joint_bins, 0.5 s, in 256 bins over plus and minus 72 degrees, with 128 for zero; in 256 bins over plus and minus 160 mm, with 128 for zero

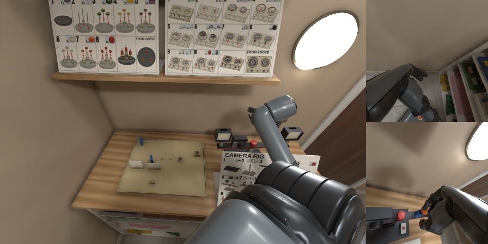R joints -29 27 45 128 9 -95 44, 212 -654 1197, -9 -8 -99, 21 -97 6, 22, tips 17 27 123, 25 65 125, 6 65 125, -13 40 67. L joints -28 6 9 74 61 -34 19, 245 303 725, 26 -76 -60, -49 -64 59, 96, tips 17 13 122, 29 -106 123, 6 -107 125, -18 -107 121. Torso joints 894. Base. Head -40 42. Camera 114 -54 1656, 57 -48 -67, -64 -77 0

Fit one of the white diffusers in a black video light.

135 129 106 138 127 131 128 50 128 127 129 128 129 128 128 128 128 128 128 129 128 128 128 128 128 128 128 255 128 128 128 128 128 128 128 128 128 128 128 128 128 128 128 128 128 128
